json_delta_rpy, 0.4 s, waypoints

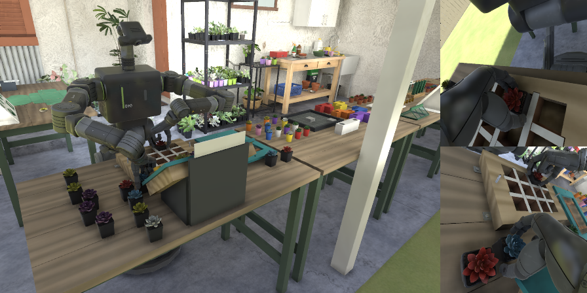R 525 -171 52, 0 0 -100, -76 65 0, 63, tips 15 8 124, 23 86 126, 7 87 125, -10 41 66, -21 39 60. L 290 27 63, 0 0 -100, 71 71 0, 50, tips 15 -14 124, 24 -79 125, 6 -80 125, -11 -42 56, -22 -41 51. Base. Camera 1442 -512 627, -72 56 -41, 61 80 3

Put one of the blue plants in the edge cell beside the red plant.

{"right": {"position": {"x": -0.1, "y": -0.2, "z": -0.2}, "rotation": {"roll": 0.0, "pitch": -0.1, "yaw": 0.0}, "grip": 0.54, "thumb": {"thumb_x": 0.0, "thumb_y": 7.0, "thumb_z": 0.0}, "index": {"index_x": 0.0, "index_y": -4.0, "index_z": 0.0}, "middle": {"middle_x": 0.0, "middle_y": -5.0, "middle_z": 0.0}, "little": {"little_x": 0.2, "little_y": -0.1, "little_z": 0.0}}, "left": {"position": {"x": -0.3, "y": 0.6, "z": -0.1}, "rotation": {"roll": 0.0, "pitch": -0.1, "yaw": 0.0}, "grip": 0.38, "thumb": {"thumb_x": -1.0, "thumb_y": 0.0, "thumb_z": 0.0}, "index": {"index_x": 0.0, "index_y": 1.0, "index_z": 0.0}, "middle": {"middle_x": 0.0, "middle_y": 1.0, "middle_z": 0.0}, "ring": {"ring_x": -0.2, "ring_y": -0.2, "ring_z": -0.3}, "little": {"little_x": 0.8, "little_y": 0.8, "little_z": 0.6}}, "base": {"forward": 0.1, "left": -0.2, "turn_left": 0.0}}
